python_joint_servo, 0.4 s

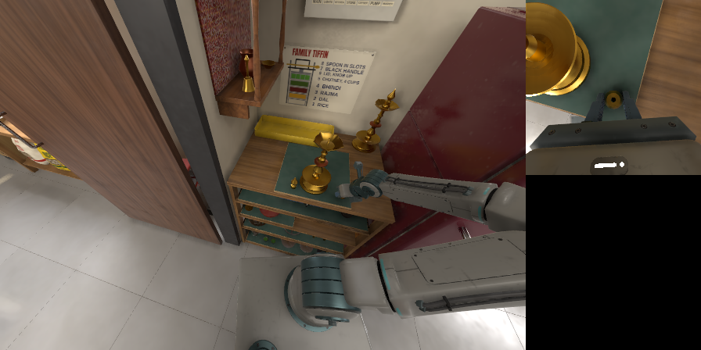R joints 98 52 72 136 -91 30 -141, 419 -216 31, 42 1 -91, 3 -100 0, 33. Torso joints 524. Base. Camera 1 147 672, 65 -2 -76, -4 -100 0
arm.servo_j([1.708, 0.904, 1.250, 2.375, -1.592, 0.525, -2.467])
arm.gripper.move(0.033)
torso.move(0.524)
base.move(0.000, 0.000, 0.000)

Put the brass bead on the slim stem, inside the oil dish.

arm.servo_j([1.740, 0.833, 1.378, 2.314, -1.340, 0.617, -2.525])
arm.gripper.move(0.000)
